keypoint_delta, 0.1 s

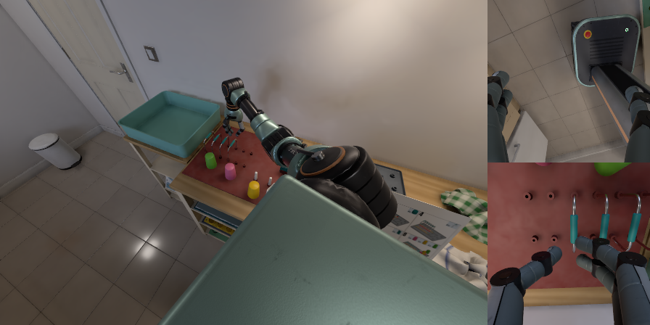R -48 567 652, -2 100 1, -92 -3 39, 15, tips 0 -16 146, 12 15 147, -12 16 147. L -238 734 -216, 6 100 -1, 75 -4 66, 126, tips 0 75 145, 12 -74 147, -12 -74 147. Base. Head -50 51. Camera 1602, 0 78 63, 100 0 0

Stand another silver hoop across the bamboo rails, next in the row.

R484513497504501498497501503t500499500i500500500m500500500 L500500500500500500500500500 B500500500 E500500
